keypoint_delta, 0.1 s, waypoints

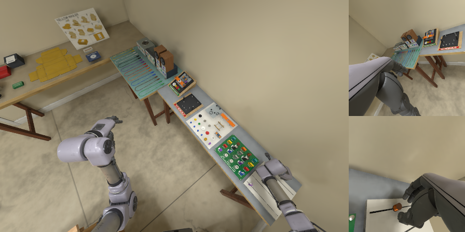R 677 867 -2, 12 97 -19, 99 -13 -4, 30, tips 15 23 124, 22 67 125, 5 68 125, -11 40 65, -27 37 59. L -290 557 178, -7 100 6, -5 5 -100, 96, tips 15 12 123, 26 -105 124, 5 -106 125, -16 -106 122, -40 -102 103. Base. Head -6 64. Camera 930, 0 90 43, 100 0 0

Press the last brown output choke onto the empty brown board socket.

R504499494496501514487505510t500502500i500501500m500501500r500500501l500501500 L500500500t500500500l500500500 B500500500 E502500
